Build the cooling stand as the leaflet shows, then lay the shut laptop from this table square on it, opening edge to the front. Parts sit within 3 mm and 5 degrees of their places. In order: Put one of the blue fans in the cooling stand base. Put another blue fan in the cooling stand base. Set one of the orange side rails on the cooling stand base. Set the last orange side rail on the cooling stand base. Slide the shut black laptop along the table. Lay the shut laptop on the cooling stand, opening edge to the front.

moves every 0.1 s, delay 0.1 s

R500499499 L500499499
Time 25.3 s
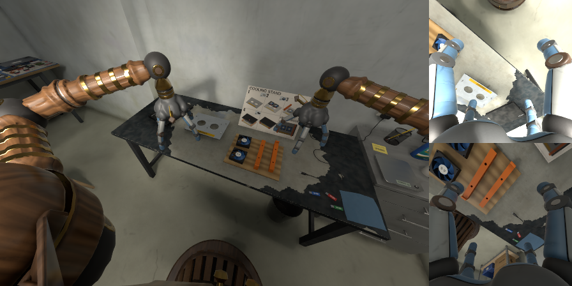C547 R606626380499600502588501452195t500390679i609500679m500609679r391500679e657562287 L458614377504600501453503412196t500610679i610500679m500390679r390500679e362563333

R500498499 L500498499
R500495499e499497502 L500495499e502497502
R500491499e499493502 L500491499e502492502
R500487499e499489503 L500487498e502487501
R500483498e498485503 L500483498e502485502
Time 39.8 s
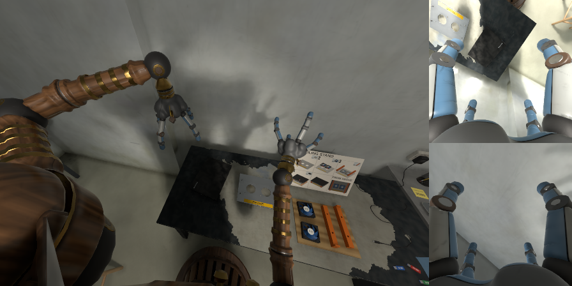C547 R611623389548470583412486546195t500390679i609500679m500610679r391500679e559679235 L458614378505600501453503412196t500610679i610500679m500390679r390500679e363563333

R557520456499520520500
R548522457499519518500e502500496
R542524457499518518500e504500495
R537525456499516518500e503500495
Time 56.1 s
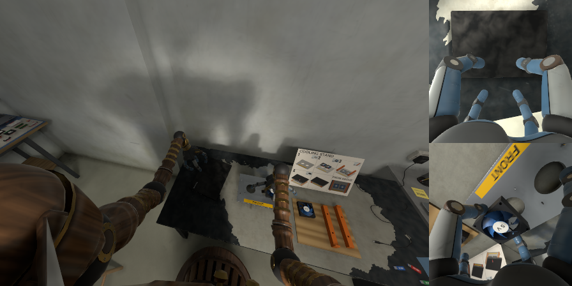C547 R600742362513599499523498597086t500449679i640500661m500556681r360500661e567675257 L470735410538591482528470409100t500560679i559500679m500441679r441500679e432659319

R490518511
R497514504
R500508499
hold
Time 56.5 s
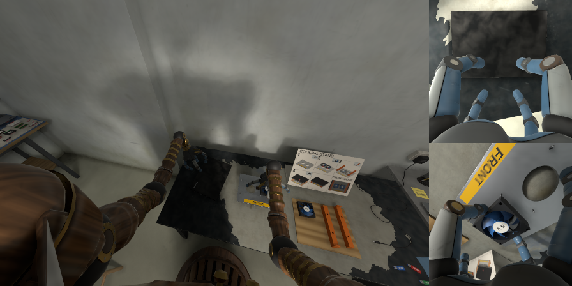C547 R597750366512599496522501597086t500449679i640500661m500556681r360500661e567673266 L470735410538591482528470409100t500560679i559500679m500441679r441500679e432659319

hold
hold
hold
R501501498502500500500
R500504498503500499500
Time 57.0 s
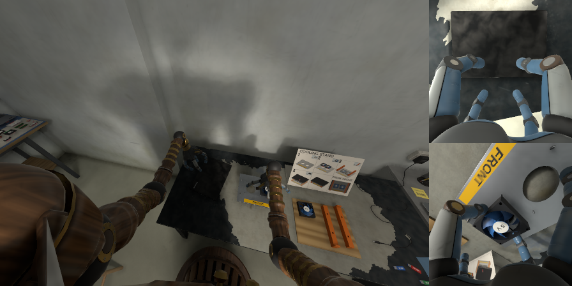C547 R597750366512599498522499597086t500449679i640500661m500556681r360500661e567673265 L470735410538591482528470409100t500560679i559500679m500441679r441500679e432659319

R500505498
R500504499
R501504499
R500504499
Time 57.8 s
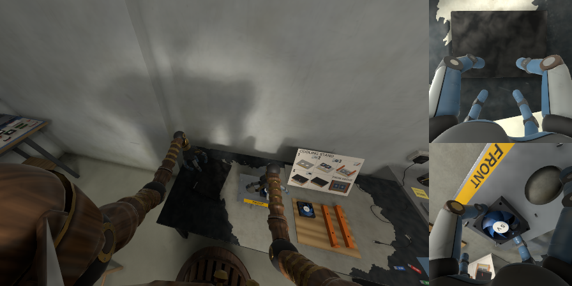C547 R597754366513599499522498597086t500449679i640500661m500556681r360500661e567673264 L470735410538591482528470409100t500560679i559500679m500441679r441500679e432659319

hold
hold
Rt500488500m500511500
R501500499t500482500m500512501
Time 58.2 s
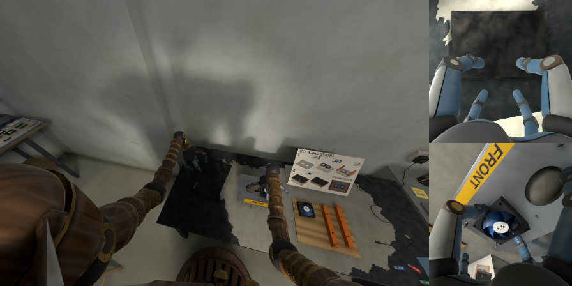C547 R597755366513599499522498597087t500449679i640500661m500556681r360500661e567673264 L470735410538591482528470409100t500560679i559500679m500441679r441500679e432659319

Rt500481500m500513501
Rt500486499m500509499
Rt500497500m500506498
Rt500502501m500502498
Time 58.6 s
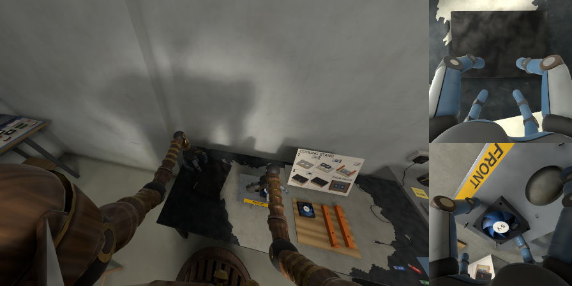C547 R597755366513599499522498597122t500428678i640500661m500570681r360500661e567673264 L470735410538591482528470409100t500560679i559500679m500441679r441500679e432659319

Rt500504501m500498499
Rt500503500m500497499
Rt500504500
Rt500505499m500498500
Rt500502499
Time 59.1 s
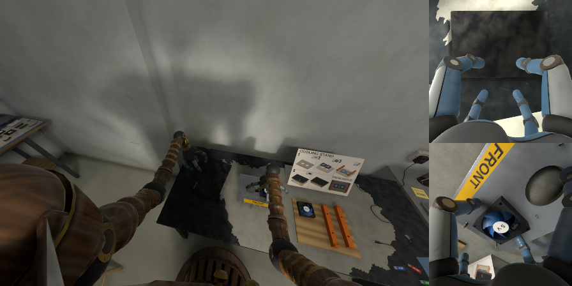C547 R597755366513599499522498597116t500433679i640500661m500568679r360500661e567673264 L470735410538591482528470409100t500560679i559500679m500441679r441500679e432659319

hold
R500498499t500498500
R500493499
R500487499t500498501
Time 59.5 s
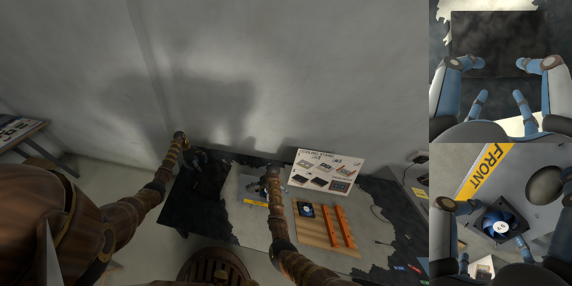C547 R597754366513599499522498597113t500434678i640500661m500567679r360500661e567673264 L470735410538591482528470409100t500560679i559500679m500441679r441500679e432659319

R501477498
R504469497
R515469491503500500500
R528475482507499499500
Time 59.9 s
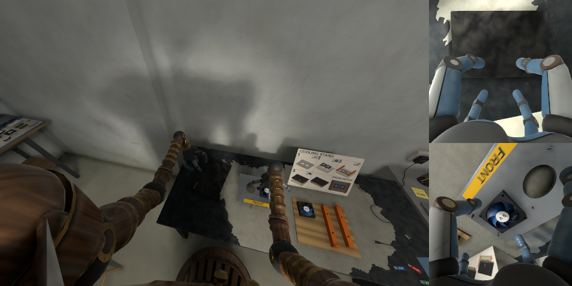C547 R599742365513599502522495597115t500432679i640500661m500567679r360500661e567674261 L470735410538591482528470409100t500560679i559500679m500441679r441500679e432659319

R540484474513498498500
R548491469518498498500
R551496467517497498500
R552498468513497497500
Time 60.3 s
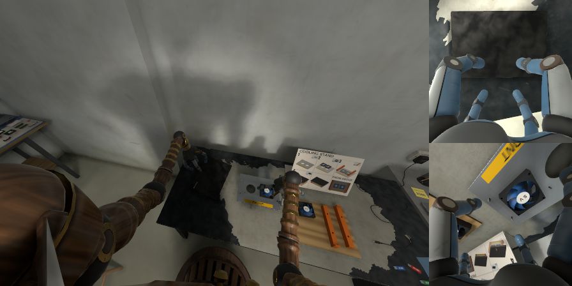C547 R615737355515597521519476595115t500432679i640500661m500567679r360500661e567678246 L470735410538591482528470409100t500560679i559500679m500441679r441500679e432659320

R552501470504498498500
R551503471496499499500
R549504473493500499500
R546505473492500500500
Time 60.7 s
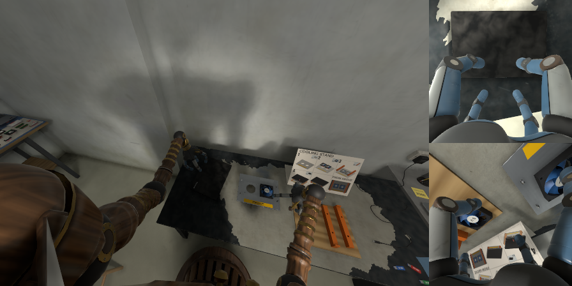C547 R637738343516596525515473595115t500432679i640500661m500567679r360500661e568679239 L470735411538591482528470409100t500560679i559500679m500441679r441500679e432659320

R539504477494500500500
R530503481496500499500
R520502487497501499500
R513501491
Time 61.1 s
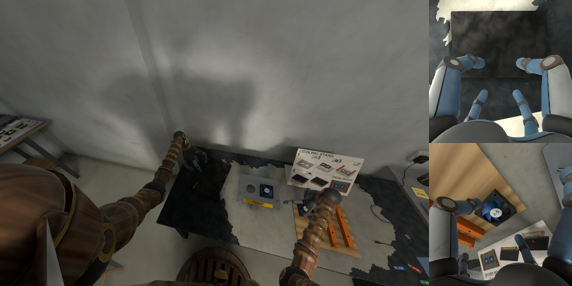C547 R653740334516597517514480597115t500432679i640500661m500567679r360500661e571678244 L470735411538591482528470409100t500560679i559500679m500441679r441500679e431659320

R506500496
hold
hold
R500500499
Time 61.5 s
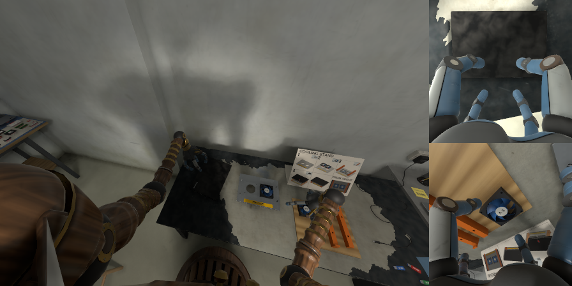C547 R655740332516597516515481597115t500432679i640500661m500567679r360500661e572678245 L470735411538591482528470409100t500560679i559500679m500441679r441500679e431659320

R500501499
R500505501496500501500
R500510504492500502500
R501516506488500502500
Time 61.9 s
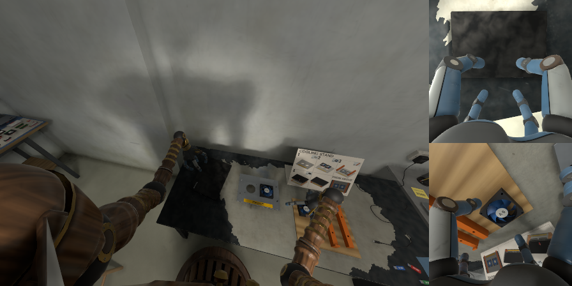C547 R655742333515598513515485598115t500432679i640500661m500567679r360500661e573677246 L470735411538591482528470409100t500560679i559500679m500441679r441500679e431659320

R501519506487500503500
R501519503491500502500
R501518500
R499516499
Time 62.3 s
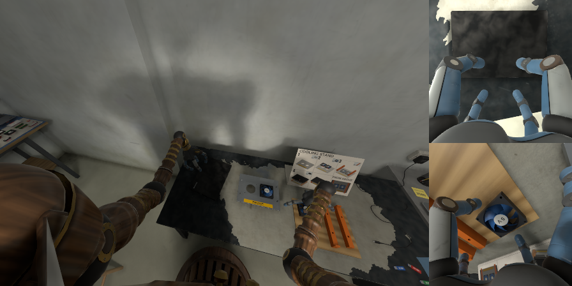C547 R656751334512599498516501599115t500432679i640500661m500567679r360500661e578674257 L470735410538591482528470409100t500560679i559500679m500441679r441500679e431659319

R499513499
R499507499
R500502499
hold
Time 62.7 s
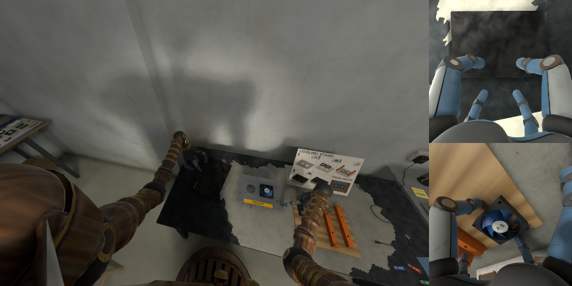C547 R656756334512599498516500599115t500432679i640500661m500567679r360500661e578674258 L470735410538591482528470409100t500560679i559500679m500441679r441500679e431659320

Rm500501499
Rt500514500
Rt500518500m500489500
Rm500490501
Rm500490501
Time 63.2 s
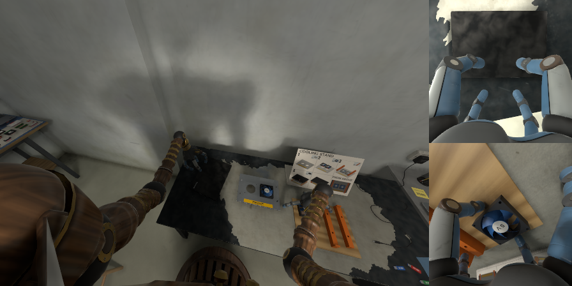C547 R656756334512599498516500599101t500444679i640500661m500565679r360500661e578674258 L470735410538591482528470409100t500560679i559500679m500441679r441500679e431659320

Rm500490500
Rt500502499m500489499
Rt500504499
Rt500506498m500491499
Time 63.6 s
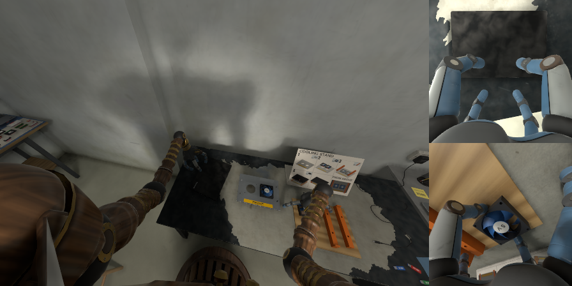C547 R656756334512599498516500599088t500448680i640500661m500556680r360500661e578674258 L470735410538591482528470409100t500560679i559500679m500441679r441500679e431659320

Rt500508497
Rt500510497
Rt500511497
Rt500511497
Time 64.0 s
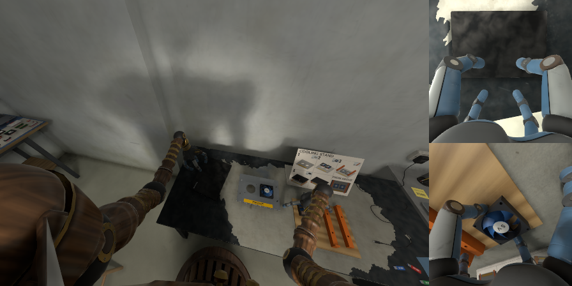C547 R656756334512599498516500599087t500450679i640500661m500556680r360500661e578674258 L470735410538591482528470409100t500560679i559500679m500441679r441500679e431659320

hold
R500499500
R500493500
R500485500
R498474500
R494465502
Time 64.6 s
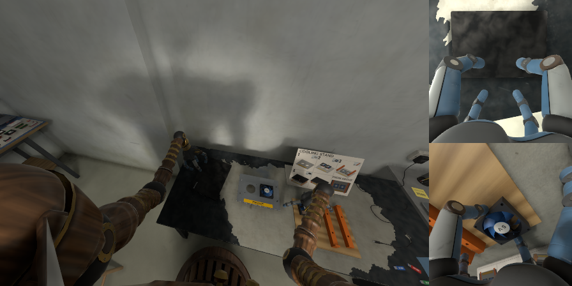C547 R656753334512599498516500599087t500451678i640500661m500558681r360500661e578674257 L470735410538591482528470409100t500560679i559500679m500441679r441500679e431659320

R481467508503500500500
R467475514506500500500
R454486518509500500500
R447493521512500501500
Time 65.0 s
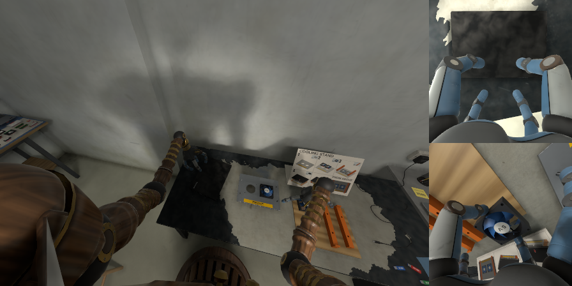C547 R648740338513599503516495599087t500452678i640500661m500558681r360500661e574676254 L470735410538591482528470409100t500560679i559500679m500441679r441500679e431659320

R444497521514501501500
R444497522515501501500
R444499522512500501500
R445500523508500501500
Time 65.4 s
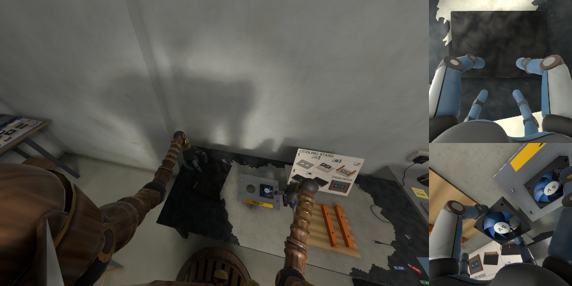C547 R625738348513597521517477596087t500452678i640500661m500558681r360500661e567679241 L470735410538591482528470409100t500560679i559500679m500441679r441500679e431659320

R444501525500501501500
R444502525493502501500
R445504526488502501500
R445505525486502501500
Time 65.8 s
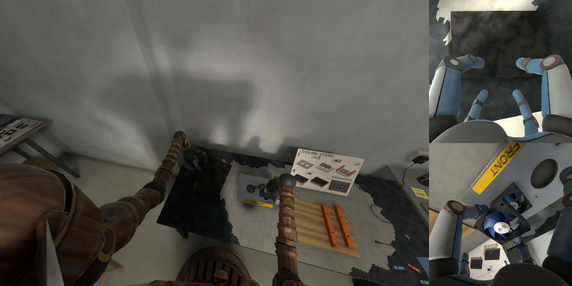C547 R597739361513597520520478596087t500452678i640500661m500558681r360500661e565678248 L470735411538591482528470409100t500560679i559500679m500441679r441500679e432659320

R446505524487502501500
R450507522488501500500
R461513517492500500500
R473518511496500501500e491490525
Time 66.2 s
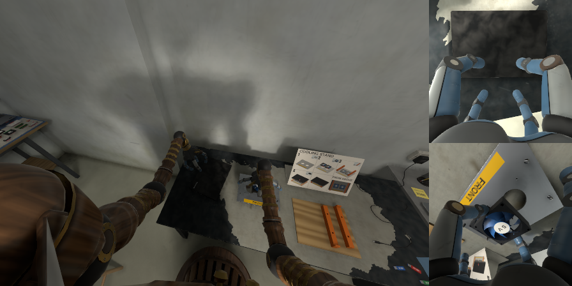C547 R577742369513599502522495597087t500452678i640500661m500558681r360500661e563674263 L470735410538591482528470409100t500560679i559500679m500441679r441500679e432659319

R486518504
R495513501
R501507499
hold
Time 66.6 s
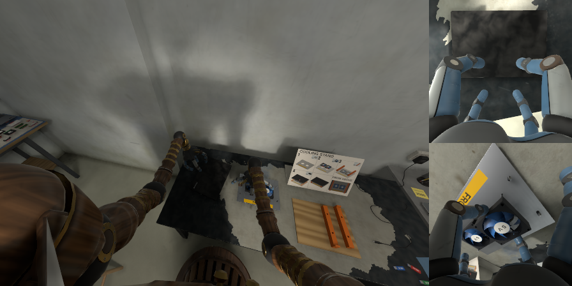C547 R570750373513599498523499597087t500452678i640500661m500558681r360500661e561672269 L470735410538591482528470409100t500560679i559500679m500441679r441500679e432659319

hold
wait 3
R501499499
hold
hold
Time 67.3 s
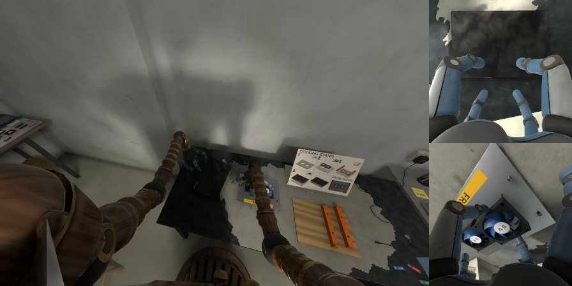C547 R570750373512599498522499597087t500452678i640500661m500558681r360500661e561672269 L470735410538591482528470409100t500560679i559500679m500441679r441500679e432659319

hold
R500501497501500500500
R500503496502500500500
R500503495502500500500
R500503497
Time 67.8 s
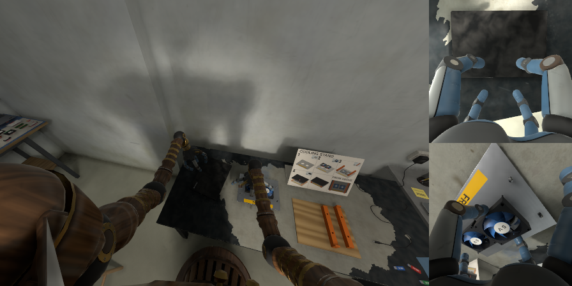C547 R570751372512599500522497597087t500452678i640500661m500558681r360500661e561672268 L470735410538591482528470409100t500560679i559500679m500441679r441500679e432659319

R500505499501500500500
R500505499
R501503499
R501503499
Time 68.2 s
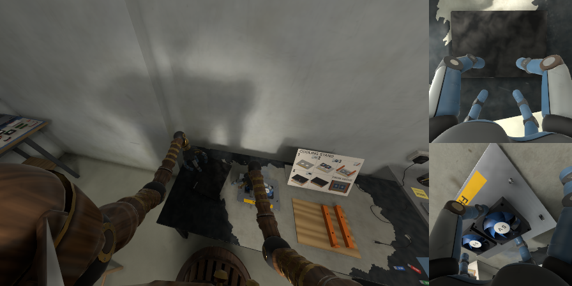C547 R569753372513599501522496597087t500452678i640500661m500558681r360500661e561673267 L470735410538591482528470409100t500560679i559500679m500441679r441500679e432659319

R501503499
R500503499
R500503499
hold
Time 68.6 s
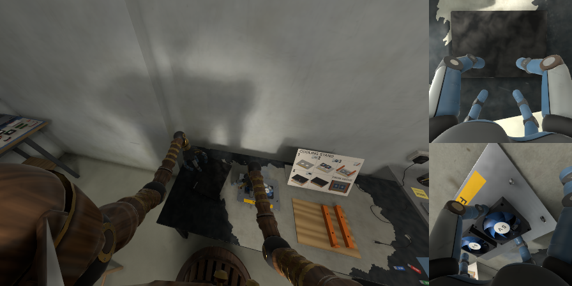C547 R570755372513599501522496597087t500452678i640500661m500558681r360500661e561672267 L470735410538591482528470409100t500560679i559500679m500441679r441500679e432659319

Rt500498501
Rt500496502
Rt500495502
Rt500481500m500512500
Rt500483500m500514501
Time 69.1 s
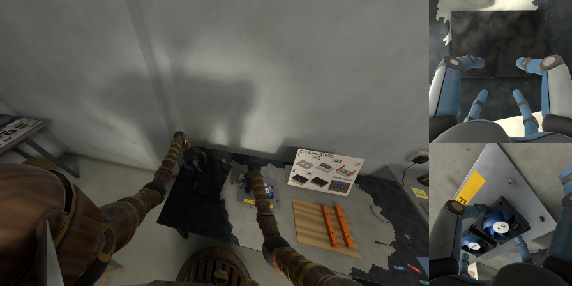C547 R570755372512599501522497597089t500448680i640500661m500556681r360500661e561672267 L470735410538591482528470409100t500560679i559500679m500441679r441500679e432659319

Rt500484499m500515501
Rt500485498m500505500
Rt500486497m500498500
Rt500492498m500496500
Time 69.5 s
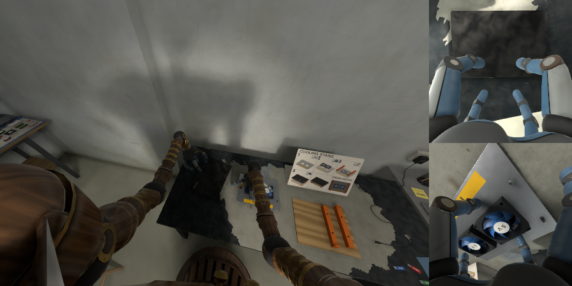C547 R570755372512599500522497597124t500426678i640500661m500570681r360500661e561672267 L470735410538591482528470409100t500560679i559500679m500441679r441500679e432659319

Rt500504500m500494499
Rt500510502m500492499
Rt500510502m500492499
Rt500513502m500499500
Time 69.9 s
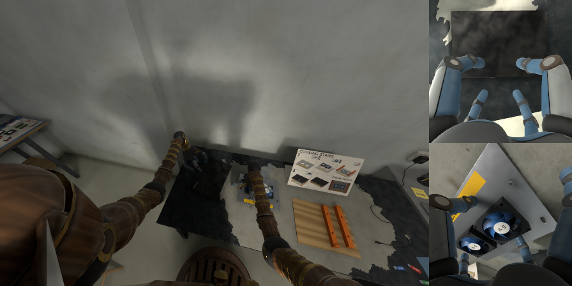C547 R569755372512599501522496597118t500426677i640500661m500564681r360500661e561673267 L470735410538591482528470409100t500560679i559500679m500441679r441500679e432659319

Rt500515502m500503501
Rt500515501
Rt500510500m500503500
R501499500t500500499
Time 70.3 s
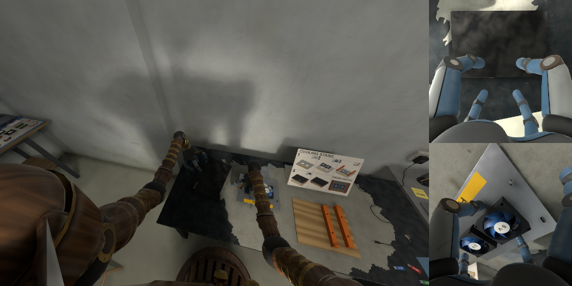C547 R569755372512599500522497597103t500441680i640500661m500564681r360500661e561672268 L470735410538591482528470409100t500560679i559500679m500441679r441500679e432659320

R501493499t500488498
R501483499t500485498
R501472498t500492500m500501499
R500468498t500499501
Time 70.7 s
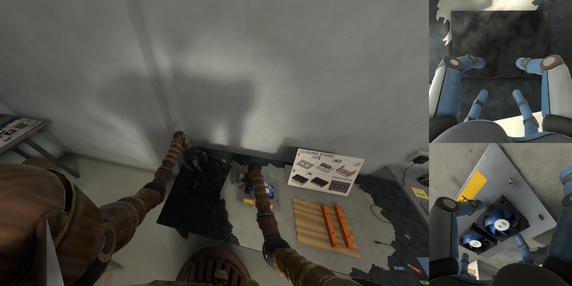C547 R569752371512599501522496597112t500434678i640500661m500565681r360500661e561673266 L470735410538591482528470409100t500560679i559500679m500441679r441500679e432659319

R500475499m500502499
R501484500m500501499
R501492500m500501499
hold
